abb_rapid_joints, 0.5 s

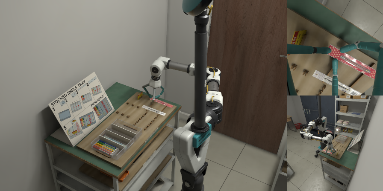R joints 89 64 -83 81 -95 85 10, 608 -403 14, 10 1 -99, -99 -13 -10, 27, tips 0 -18 166, 18 10 167, -18 10 167. Torso joints 283. Base. Camera -609 1147 1491, 52 -62 -59, -77 -64 0
MoveAbsJ [89.3,64.2,-82.9,81.2,-94.6,85.2,9.5], vmax, fine, tool0;
g_MoveTo 26.5;
Set_thumb [0.0,-18.4,166.5];
Set_index [17.6,9.6,167.0];
Set_middle [-18.0,10.2,167.0];
Set_torso [282.7];
Set_base [0.0,0.0,0.0];

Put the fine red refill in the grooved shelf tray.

MoveAbsJ [92.0,60.0,-82.5,92.7,-96.3,85.4,25.3], vmax, fine, tool0;
g_MoveTo 25.4;
Set_thumb [0.0,-19.5,167.7];
Set_index [16.6,9.6,168.1];
Set_middle [-16.6,9.8,167.7];
Set_torso [284.0];
